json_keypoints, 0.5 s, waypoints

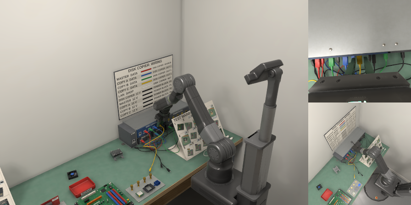R 706 -113 105, 36 0 -93, 0 -100 0, 25. Base. Camera -664 1061 1189, 69 -57 -44, -65 -76 -4
{"arm": {"points": [663.7, -113.1, 217.5, 706.3, -90.4, 105.4, 706.3, -135.2, 105.2]}, "base": [0.0, 0.0, 0.000]}

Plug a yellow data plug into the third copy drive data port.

{"arm": {"points": [646.3, -97.2, 250.5, 684.4, -74.6, 136.8, 684.6, -119.3, 136.7]}, "base": [0.2, 0.0, 0.000]}
